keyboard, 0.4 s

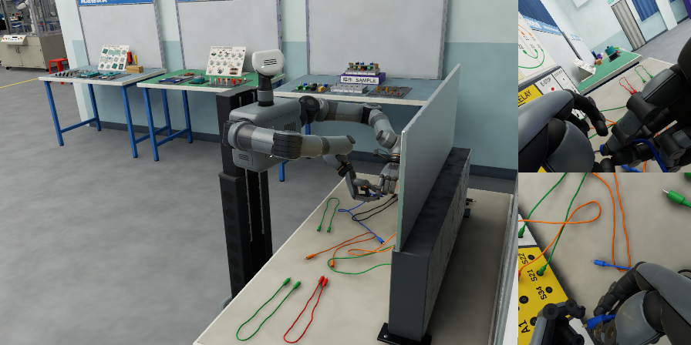R 386 778 1589, 89 12 -43, -27 91 -32, 0, tips 16 39 123, 25 60 126, 6 44 122, -14 43 57. L 400 783 1569, -25 93 -27, 35 35 87, 15, tips 17 -24 108, 26 -67 109, 6 -43 71, -13 -42 61. Base. Camera 921, -2 39 92, 100 6 0

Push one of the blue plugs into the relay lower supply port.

L> d10 r9 x1 middle 0 0 2 ring 0 1 3
